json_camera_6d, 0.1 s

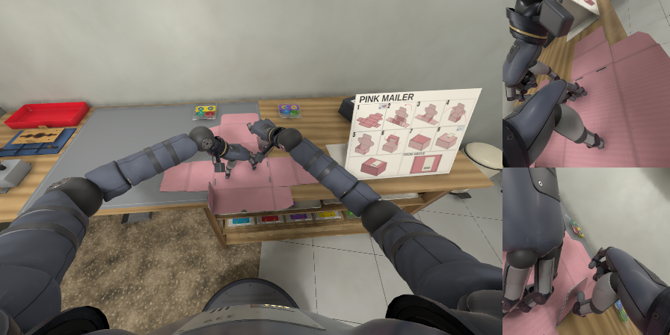R 25 -115 757, -7 20 98, -63 -77 11, 33, tips 19 14 109, 15 80 111, 6 44 74, -10 40 66, -21 39 59. L -39 13 707, 1 61 80, -92 32 -23, 94, tips 16 8 124, 21 -98 126, 4 -105 124, -12 -101 121, -28 -99 105. Base. Head -2 52. Camera 580, 0 -62 -79
{"right": {"position": [0.025, -0.115, 0.757], "rotation": [-0.777, 0.604, -0.177, -0.625, -0.773, 0.110], "gripper": 0.033, "thumb": [0.019, 0.014, 0.109], "index": [0.015, 0.080, 0.111], "middle": [0.006, 0.044, 0.074], "ring": [-0.010, 0.040, 0.066], "little": [-0.021, 0.039, 0.059]}, "left": {"position": [-0.039, 0.013, 0.707], "rotation": [0.394, 0.728, -0.561, -0.919, 0.319, -0.231], "gripper": 0.094, "thumb": [0.016, 0.008, 0.124], "index": [0.021, -0.098, 0.126], "middle": [0.004, -0.105, 0.124], "ring": [-0.012, -0.101, 0.121], "little": [-0.028, -0.099, 0.105]}, "base": [0.000, 0.000, 0.000], "head": [-0.029, 0.909]}

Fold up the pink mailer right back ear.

{"right": {"position": [0.015, -0.103, 0.773], "rotation": [-0.789, 0.589, -0.173, -0.603, -0.797, 0.036], "gripper": 0.034, "thumb": [0.019, 0.013, 0.111], "index": [0.015, 0.080, 0.111], "middle": [0.006, 0.044, 0.074], "ring": [-0.010, 0.040, 0.066], "little": [-0.021, 0.040, 0.059]}, "left": {"position": [-0.041, 0.023, 0.716], "rotation": [0.393, 0.724, -0.567, -0.920, 0.308, -0.243], "gripper": 0.079, "thumb": [0.015, 0.003, 0.125], "index": [0.021, -0.098, 0.127], "middle": [0.004, -0.100, 0.126], "ring": [-0.012, -0.101, 0.121], "little": [-0.027, -0.101, 0.104]}, "base": [0.000, 0.000, -0.001], "head": [-0.029, 0.909]}
